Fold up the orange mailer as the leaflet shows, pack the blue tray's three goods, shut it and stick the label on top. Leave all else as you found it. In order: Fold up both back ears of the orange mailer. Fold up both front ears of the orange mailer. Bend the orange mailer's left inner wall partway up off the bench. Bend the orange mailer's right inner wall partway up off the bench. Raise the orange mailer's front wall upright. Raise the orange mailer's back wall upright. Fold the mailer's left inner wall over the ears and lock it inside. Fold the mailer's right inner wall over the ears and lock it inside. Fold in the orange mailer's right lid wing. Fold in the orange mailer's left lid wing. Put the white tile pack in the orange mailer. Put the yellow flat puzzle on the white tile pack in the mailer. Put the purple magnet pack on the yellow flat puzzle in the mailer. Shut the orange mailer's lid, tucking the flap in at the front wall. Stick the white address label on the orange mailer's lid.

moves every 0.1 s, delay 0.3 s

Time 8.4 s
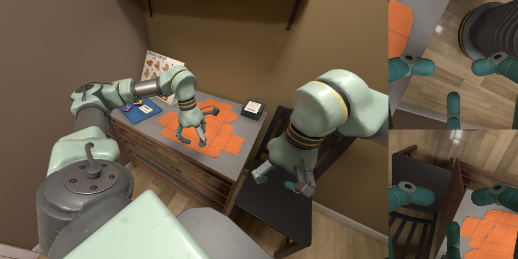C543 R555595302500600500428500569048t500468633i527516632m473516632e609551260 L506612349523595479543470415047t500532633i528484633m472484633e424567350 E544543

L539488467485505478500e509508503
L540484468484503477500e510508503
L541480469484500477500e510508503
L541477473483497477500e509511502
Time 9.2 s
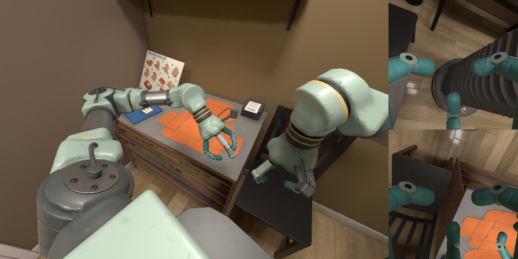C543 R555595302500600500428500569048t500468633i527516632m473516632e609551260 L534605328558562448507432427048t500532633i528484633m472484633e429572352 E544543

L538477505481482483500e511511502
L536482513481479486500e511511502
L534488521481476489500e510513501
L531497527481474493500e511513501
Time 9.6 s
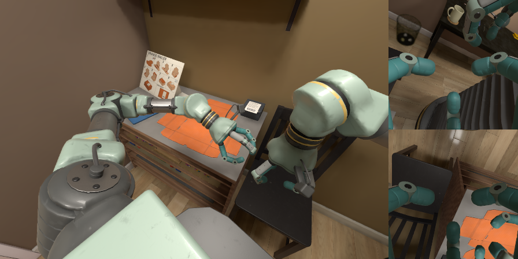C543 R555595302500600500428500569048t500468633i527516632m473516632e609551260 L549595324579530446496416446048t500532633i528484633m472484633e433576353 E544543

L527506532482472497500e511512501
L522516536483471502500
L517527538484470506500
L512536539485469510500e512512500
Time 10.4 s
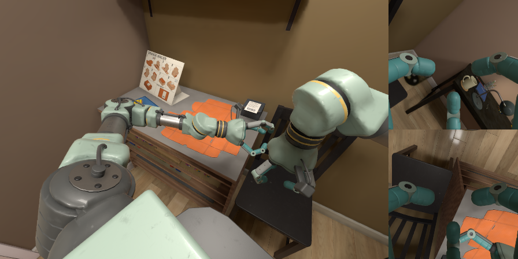C543 R555595302500600500428500569048t500468633i527516632m473516632e609551260 L567598344599511493510402482048t500532633i528484633m472484633e439582353 E544543

L506529551466464510500e530508504
L507522549463463507500e533508504
L507517543461463504500
L506515535461463503500
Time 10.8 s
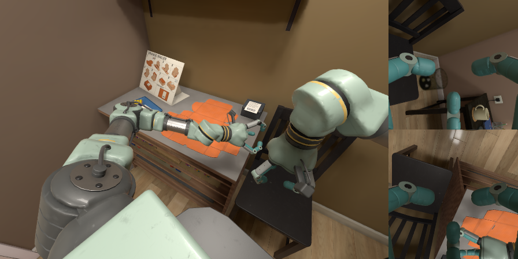C543 R555595302500600500428500569048t500468633i527516632m473516632e609551260 L569614361593529524526405515048t500532633i528484633m472484633e445585354 E544543

L504515526462464503500
L503515517463466503500
L502514509465468504500e536503500
L502513502466470505500e536503499
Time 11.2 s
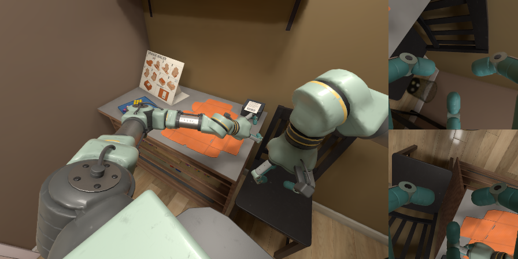C543 R555595302500600500428500569048t500468633i527516632m473516632e609551260 L570622377576550542515424563048t500532633i528484633m472484633e455587355 E544543

L502511497468471506500e537500499
L502509493470473507500e537497499
L503507489473475508500e537496498
L503504486475478509500e537493498
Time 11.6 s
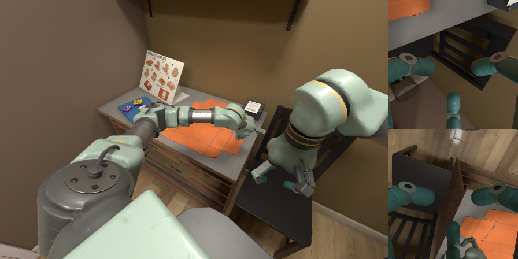C543 R555595302500600500428500569048t500468633i527516632m473516632e609551260 L570628382557571542487457589048t500532633i528484633m472484633e467588355 E544543

L504501484477480510500e536492497
L504498483479482510500e535490497
L504496482481483510500e533492495
L504493481483485509500e531491495
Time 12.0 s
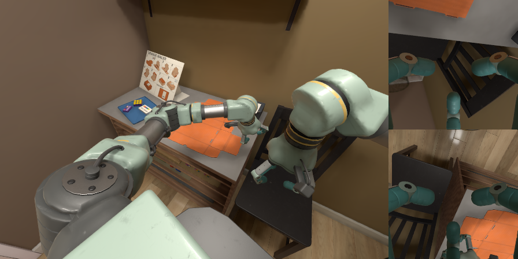C543 R555595302500600500428500569048t500468633i527516632m473516632e609551260 L571632379539587530462486591048t500532633i528484633m472484633e478587355 E544543

L504491481485487509500e528491494
L503490482487489508500e526490495
L503491483488490508500e524492494
L503490484489492507500e522491495
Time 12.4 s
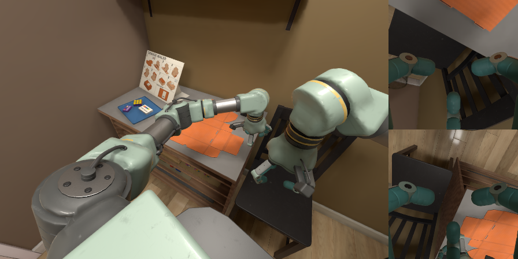C543 R555595302500600500428500569048t500468633i527516632m473516632e608551260 L571632374524596515444501583048t500532633i528484633m472484633e488584354 E544543

L503491485491493506500e520493495
L502490487493494505500e517495495
L502491488494495504500
L502492490495496503500
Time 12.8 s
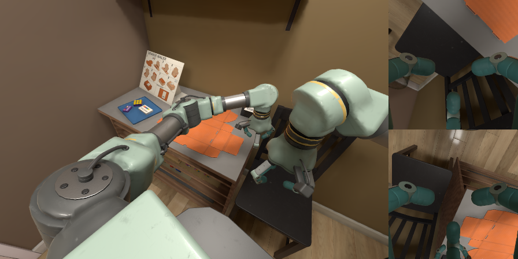C543 R555595302500600500428500569048t500468633i527516632m473516632e608551261 L572629368514599502434508575048t500532633i528484633m472484633e495580353 E544543

L501494492496498503500
L501495494497498502500
hold
L500497497
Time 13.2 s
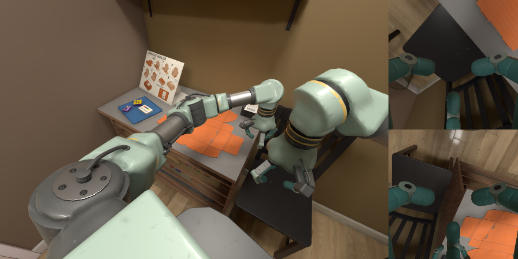C543 R555595302500600500428500569048t500468633i527516632m473516632e608551261 L573627364509599495429510570048t500532633i528484633m472484633e499578352 E544543

hold
hold
hold
B500501500
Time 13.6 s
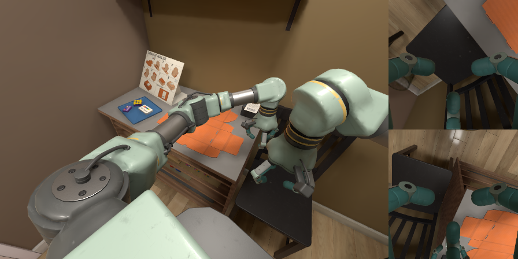C543 R555595302500600500428500569048t500468633i527516632m473516632e608551261 L573626363508599493428511568048t500532633i528484633m472484633e501577352 E544543

B502507502
B506515506
R498499501 B509525510
B512534513
B514543516
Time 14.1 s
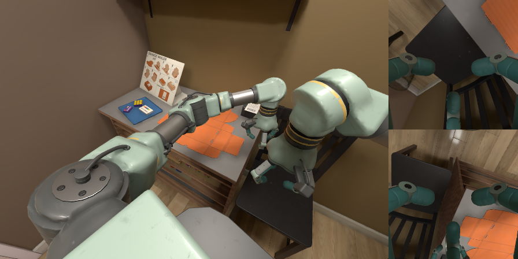C543 R554595303500600500428500569048t500468633i527516632m473516632e608551261 L573625363508599493428510568048t500532633i528484633m472484633e500577353 E544543

B517550518
B519555520
B520560522
B521563524
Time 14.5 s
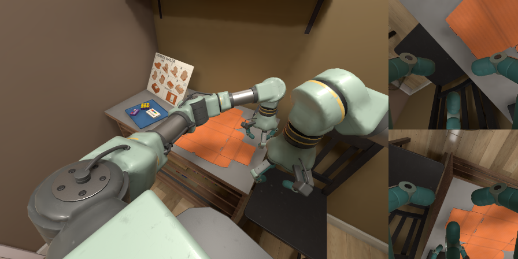C543 R554595303500600500428500569048t500468633i527516632m473516632e609551258 L573626364508599493428510568048t500532633i528484633m472484633e502577350 E544543

B521565525
B522566525
B521565524
B521563523
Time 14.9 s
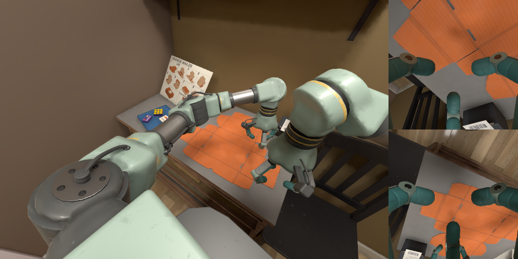C543 R554595302500600500428500569048t500468633i527516632m473516632e610551257 L573626363508599493428511568048t500532633i528484633m472484633e503577349 E544543

B520559522
B518554520
B516547518
B514540515
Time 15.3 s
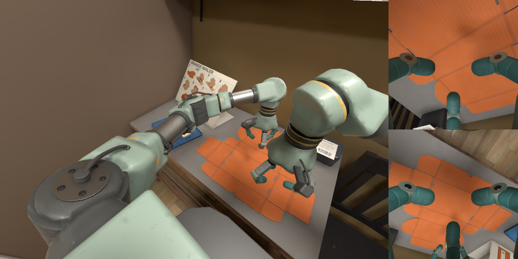C543 R555595302500600500427500569048t500468633i527516632m473516632e609551260 L573626362508599492428511568048t500532633i528484633m472484633e501577351 E544543

B511532512
L501498497 B508523509
B505514506
hold
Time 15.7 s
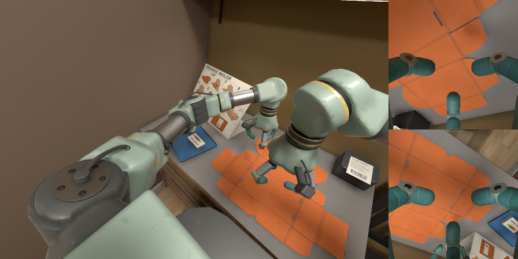C543 R555595301500600500428500569048t500468633i527516632m473516632e610551257 L574626362508599492428511568048t500532633i528484633m472484633e503577349 E544543

hold
hold
hold
hold
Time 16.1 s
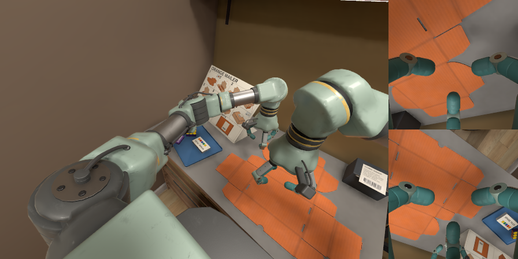C543 R555595301500600500428500569048t500468633i527516632m473516632e609551259 L574626362508599492428511568048t500532633i528484633m472484633e501577351 E544543

hold
hold
hold
hold
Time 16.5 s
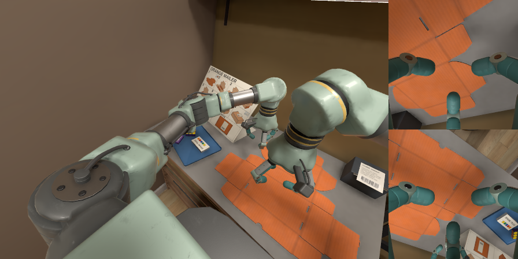C543 R554595302500600500427500569048t500468633i527516632m473516632e608551261 L573626363508599493428511568048t500532633i528484633m472484633e501577352 E544543

hold
E488503
E462509
E427517
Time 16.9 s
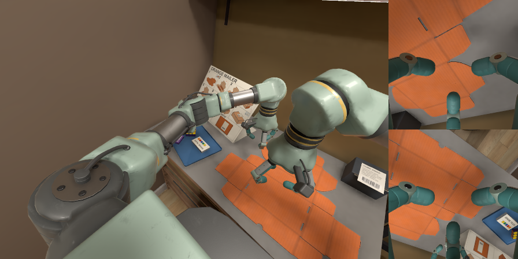C543 R555595302500600500428500569048t500468633i527516632m473516632e608551261 L573626363508599493428511568048t500532633i528484633m472484633e501577352 E544543

E397524
E382527
E387526
E411521
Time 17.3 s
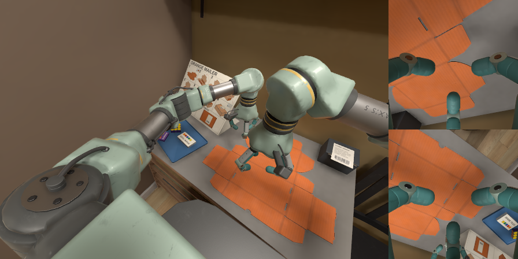C545 R541594311500600500417500555048t500468633i527516632m473516632e601550279 L549625373509599494417511555048t500532633i528484633m472484633e480576350 E534545

E446513
hold
hold
hold
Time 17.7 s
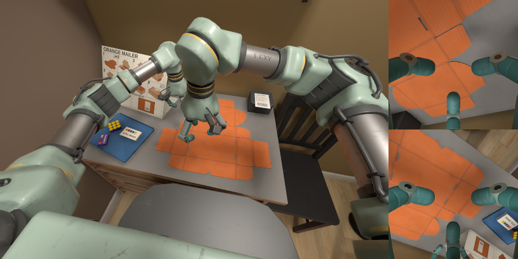C551 R503592320500600500401500514048t500468633i527516632m473516632e571548317 L483623380511599499402511514048t500532633i528484633m472484633e430574329 E508551

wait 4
R500499498500499500500
R500500497499498501500
R499501496498495502500
R498502495497493504500
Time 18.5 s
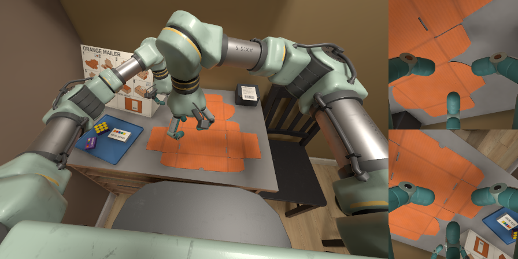C552 R498592320500600500400500508048t500468633i527516632m473516632e566548321 L475623379511599499401511508048t500532633i528484633m472484633e425574325 E505552

R496502493496490505500e504506500
R495503491495488507500e507506499
R493503489494485509500e508506500
R492504487493483511500e509510499 Le503500501
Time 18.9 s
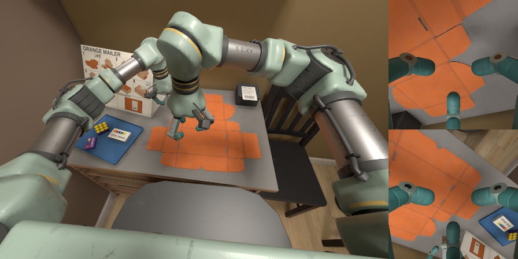C552 R497592319498600497400498503048t500468633i527516632m473516632e567550321 L475623379511599499401511508048t500532633i528484633m472484633e425574325 E505552

R490502486492481513500e510512500
R489503483492480515500e510514499
R487502481492479518500e512517498
R485498479492478521500e511515498
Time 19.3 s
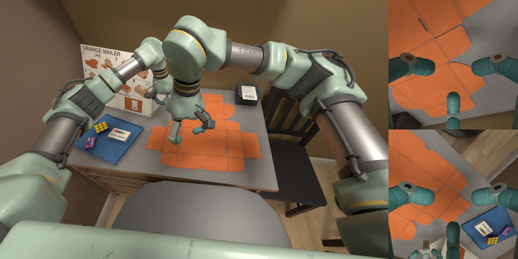C552 R495594316490599490401489488048t500468633i527516632m473516632e568551321 L475623379511599499401511508048t500532633i528484633m472484633e425574325 E505552

R483495478492478524500e514518497
R482492477492478526500e513519497
R481488477492479530500e514519496
R481484478492480533500e515520495
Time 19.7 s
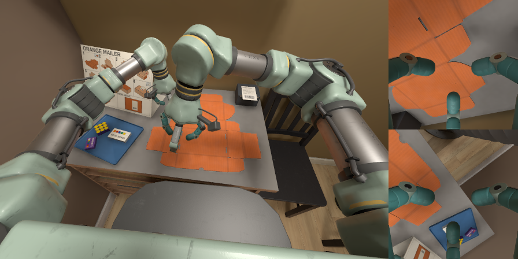C552 R489594309473593475413465465048t500468633i527516632m473516632e573557320 L475622379511599499401511508048t500532633i528484633m472484633e425574325 E505552

R480479480493482536500e516522494
R481473483494486538500e516523493
R481469486496489541500e517524492
R483464492497494542500e520527490
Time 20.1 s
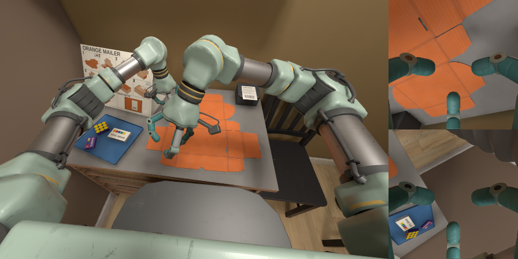C552 R482590301452577457441436451048t500468633i527516632m473516632e578563319 L475622379511599499401511508048t500532633i528484633m472484633e425573325 E505552

R485460499498499543500e520527489
R488457509498505543500e519527488
R492456518499510543500e519527487
R496458528500516541500e519526486
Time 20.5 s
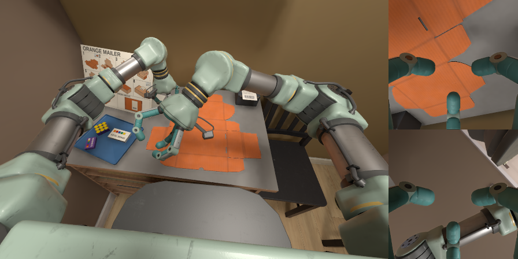C552 R475581297432551447478417449048t500468633i527516632m473516632e582569317 L475623379511599499401511508048t500532633i528484633m472484633e425574325 E505552

R501462538501522537500e519528484
R507468548501527533500e519527483
R513475558501532528500e518527482
R518485566501536522500e518525482
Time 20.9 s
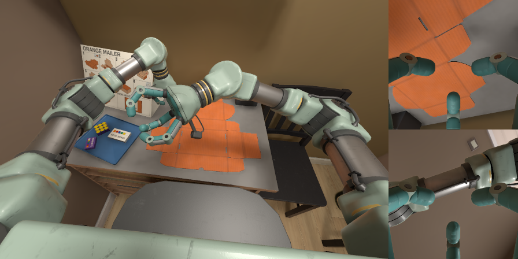C552 R471565303412511454516415450048t500468633i527516632m473516632e589577313 L475623379511599499401511508048t500532633i528484633m472484633e425574325 E505552

R523497573500540515500e516523482
R528509578498542507500e515520483
R533521581496543500500e513517485
R538531583493542494500e511514487
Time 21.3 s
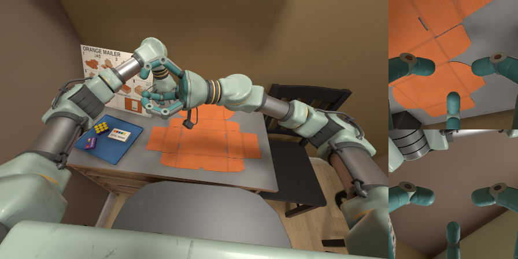C552 R474555322403479486526423442048t500468633i527516632m473516632e595585308 L475623379511599499401511508048t500532633i528484633m472484633e425574325 E505552

R542541582490540488500e508510490
R546549580487538483500e505505494
R550555574485535480500e503501498
R553557568482532478500e500497502
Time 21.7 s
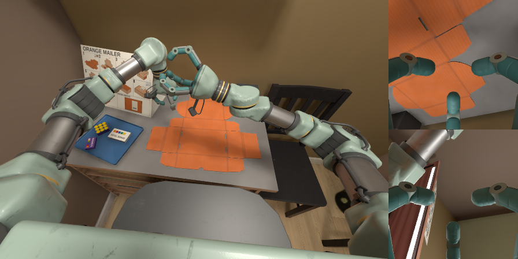C552 R486562354411477538494421439048t500468633i527516632m473516632e601591302 L475623379511599499401511508048t500532633i528484633m472484633e424574325 E505552

R555558560480529476500e498494505
R555556550478525475500e496490507
R554555538476521475500e494489509
R553551527475517476500e493488510
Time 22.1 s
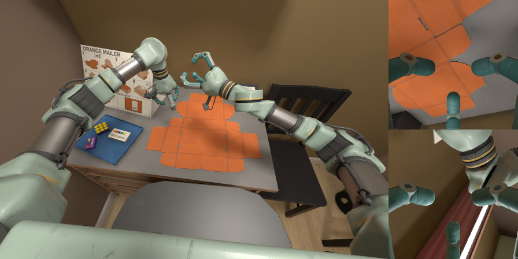C552 R503582381431505572456418463048t500468633i527516632m473516632e602591301 L475623379511599499401511508048t500532633i528484633m472484633e424574325 E505552

R550547517474514477500e493487510
R547543507473510478500e493487510
R543538499473506479500e492487510
R540533491474503481500e493487510
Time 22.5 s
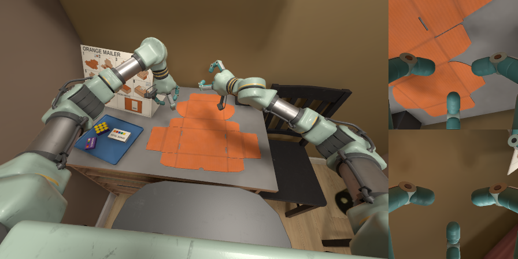C552 R520600393453538580431428494048t500468633i527516632m473516632e601589303 L475623379511599499401511508048t500532633i528484633m472484633e424574325 E505552

R536528486475500483500e493488509
R532522482475498485500e493489508
R528518479476495486500e492490508
R524512478478493488500e492490508
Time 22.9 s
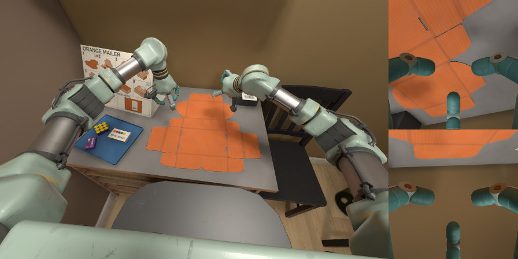C552 R535615395473570567416449520048t500468633i527516632m473516632e600585305 L475623379511599499401511508048t500532633i528484633m472484633e424574325 E505552

R520509477479492490500e492491507
R518505478481491492500e492491507
R516502478482491494500e493491507
R514499480484491495500e493492506
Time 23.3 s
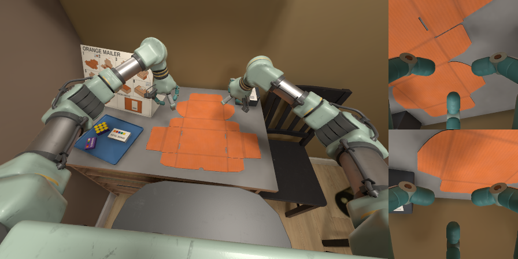C552 R546622388484589544408470527048t500468633i527516632m473516632e599581307 L475623379511599499401511508048t500532633i528484633m472484633e424574325 E505552

R512498481486491496500e493493506
R510496483488491497500e493495505
R508496485489491498500
R507496487490492499500
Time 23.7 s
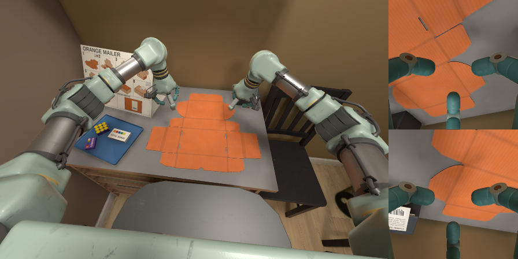C552 R552624380489597523404483522048t500468633i527516632m473516632e598578309 L475623379511599499401511508048t500532633i528484633m472484633e424574325 E505552

R505496489492493500500
R504496491494495500500
R503496493496496500500
R503497494497497500500
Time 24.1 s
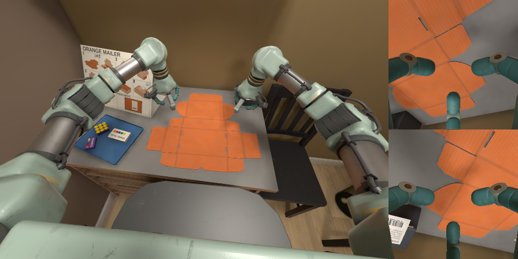C552 R555624375490599508402489514048t500468633i527516632m473516632e597576310 L475623379511599499401511508048t500532633i528484633m472484633e424574325 E505552

hold
hold
hold
hold
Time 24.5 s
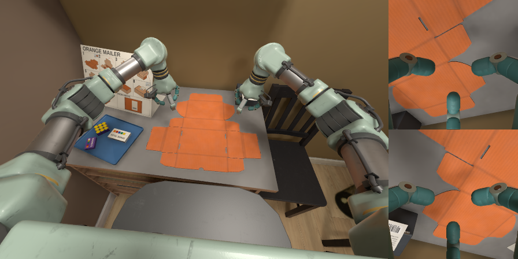C552 R556623373489599502401489509048t500468633i527516632m473516632e597574310 L475623379511599499401511508048t500532633i528484633m472484633e424574325 E505552

hold
R499498499
R498498498
hold
R499498498
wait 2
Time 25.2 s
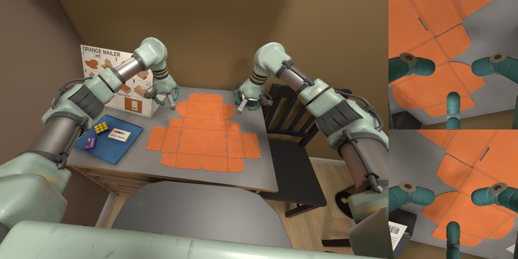C552 R556623372489599501401489508048t500468633i527516632m473516632e597574310 L475623379511599499401511508048t500532633i528484633m472484633e424574325 E505552

R500520499 L499521499
R500541499 L499542499
R500557499 L499558498500500499500
R500556500 L499556499
R500549499 L499550498
